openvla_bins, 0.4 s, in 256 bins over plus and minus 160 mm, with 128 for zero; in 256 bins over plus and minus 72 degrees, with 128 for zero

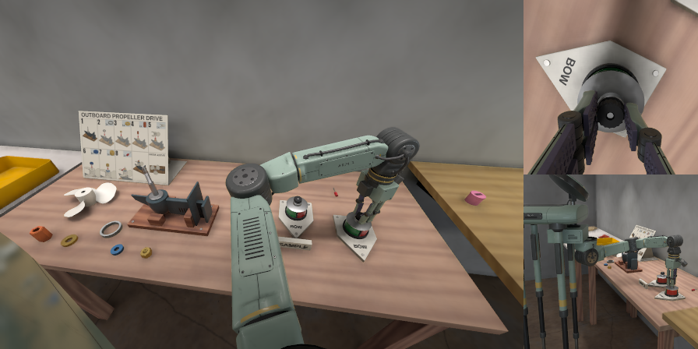R 320 125 604, 0 79 61, -31 -58 75, 26. Base. Camera 561, 0 -79 -61

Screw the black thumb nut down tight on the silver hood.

128 128 128 128 127 128 88 128 128 128
